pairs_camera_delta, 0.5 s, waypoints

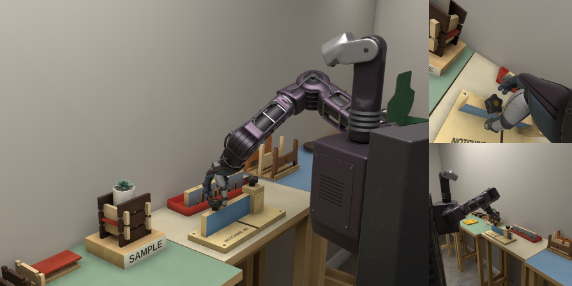R 4 151 1375, -1 96 27, -57 -23 79, 61, tips 12 3 104, 20 77 105, 5 76 105, -8 33 55, -18 34 48. Base. Camera 641, 1 -96 -28

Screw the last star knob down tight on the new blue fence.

position x=+19 y=-60 z=-25 rotation rx=-12.8 ry=-2.7 rz=+9.1 grip=+4 thumb thumb_x=+0 thumb_y=-2 thumb_z=+0 index index_x=+0 index_y=+2 index_z=+0 middle middle_x=+0 middle_y=+2 middle_z=+0 ring ring_x=+0 ring_y=+1 ring_z=+1 little little_x=+0 little_y=+0 little_z=+0 | base forward=+0 left=+0 turn_left=+0.0
